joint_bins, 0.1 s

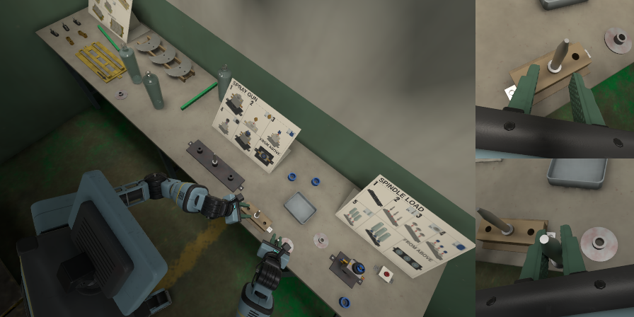R joints 90 29 -34 87 -126 73 1, 710 -181 140, 62 42 -66, 55 -83 -1, 15. L joints 94 8 -52 89 -151 81 35, 668 -21 122, 67 -29 -68, -39 -92 1, 36. Torso joints 337. Base. Camera 431 -188 1190, 28 34 -90, 86 -51 7

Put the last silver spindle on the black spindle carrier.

126 133 131 131 131 128 126 0 128 126 127 122 127 123 128 84 128 128 128 128
